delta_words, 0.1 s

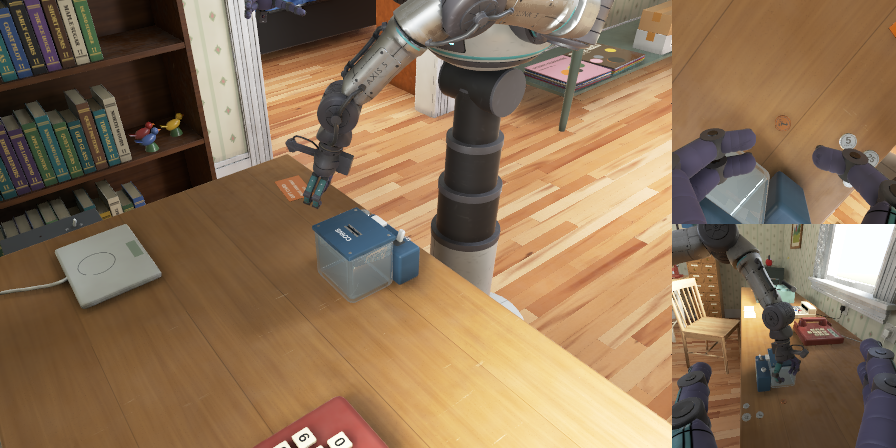R -120 259 1023, 36 7 -93, -92 -16 -37, 83, tips 0 -50 96, 8 49 97, -8 49 97. L -52 496 776, -26 96 9, 34 0 94, 29, tips 0 21 84, 8 -20 85, -8 -20 85. Camera 590, -3 58 82, 100 5 0

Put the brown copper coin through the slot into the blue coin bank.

R down 3 L right 1 down 3 near 1 tipaway 0 open 1t500500500i500500500m500500500
